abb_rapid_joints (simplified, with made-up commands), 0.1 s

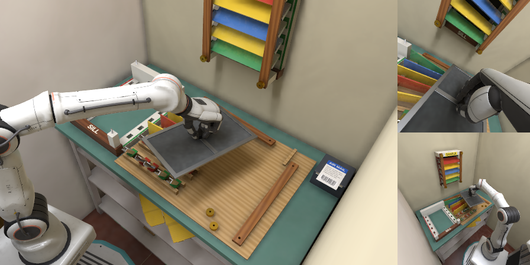R joints 42 2 95 -3 55 -33, 530 -360 221, 1 -1 -100, 88 -48 1, 6, tips 23 52 176, 35 79 178, 9 80 178, -15 61 79, -31 59 72. Torso joints 347. Base. Camera -186 -677 1034, 64 28 -72, 42 -91 2
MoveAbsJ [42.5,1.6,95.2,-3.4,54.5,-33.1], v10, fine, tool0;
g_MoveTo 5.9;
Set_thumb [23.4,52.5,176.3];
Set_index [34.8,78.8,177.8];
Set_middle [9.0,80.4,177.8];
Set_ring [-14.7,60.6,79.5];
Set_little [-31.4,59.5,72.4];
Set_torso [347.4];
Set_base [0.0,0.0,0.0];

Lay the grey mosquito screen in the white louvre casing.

MoveAbsJ [37.0,-3.1,100.4,-7.1,53.6,-26.1], v400, fine, tool0;
g_MoveTo 0.0;
Set_thumb [24.0,77.5,166.7];
Set_index [31.3,66.8,173.2];
Set_middle [8.3,68.1,171.6];
Set_ring [-15.1,61.1,78.9];
Set_little [-30.7,59.4,72.4];
